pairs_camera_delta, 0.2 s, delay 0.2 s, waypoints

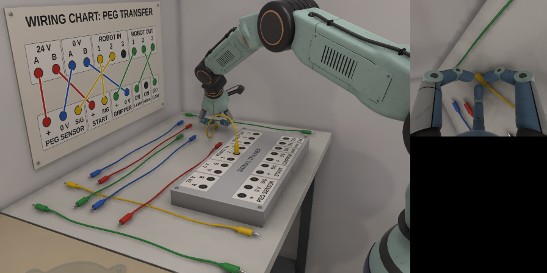R 44 -54 1292, 11 56 82, -14 83 -55, 21, tips 0 -19 132, 16 9 132, -16 9 132. Base. Camera 436, -1 -93 -36

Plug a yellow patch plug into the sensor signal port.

position x=-8 y=+14 z=+6 grip=+1 thumb thumb_x=+0 thumb_y=+0 thumb_z=+0 index index_x=+0 index_y=+0 index_z=+0 middle middle_x=+0 middle_y=+0 middle_z=+0
